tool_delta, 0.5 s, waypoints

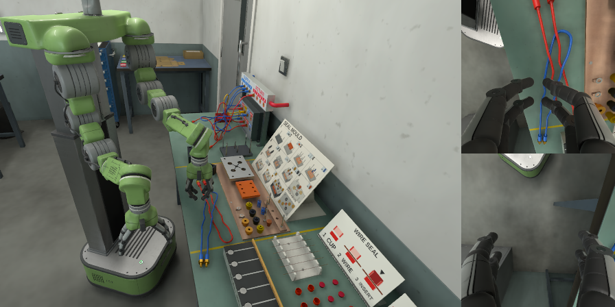R -231 704 573, 0 100 0, 94 0 35, 126, tips 18 -74 147, 18 74 147, -18 74 147, -18 -74 147. L -77 668 777, 0 100 1, 100 0 7, 13, tips 18 14 146, 18 -15 147, -18 -14 146, -18 14 147. Base. Camera 756, 3 52 85, 100 -6 0

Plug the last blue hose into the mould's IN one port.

R500500500500501499500 L500500501500500500499t500499500i500500500m500500500r500500500 B566387500
